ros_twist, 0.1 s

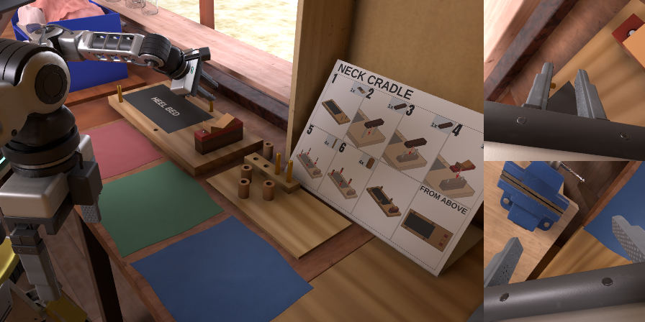R 302 -159 1155, 0 0 -100, 0 100 0, 110. L 362 549 1031, 53 50 -69, -11 -77 -63, 28. Base. Camera 520 -501 1517, -6 83 -56, 100 8 1

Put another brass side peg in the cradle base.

right_twist: {linear: {x: 0.000, y: 0.000, z: 0.000}, angular: {x: 0.00, y: 0.00, z: 0.00}}
right_gripper: {position: 0.110}
left_twist: {linear: {x: 0.048, y: -0.053, z: 0.017}, angular: {x: 0.31, y: 0.40, z: -0.49}}
left_gripper: {position: 0.028}
cmd_vel: {linear: {x: 0.000, y: 0.000}, angular: {z: 0.00}}
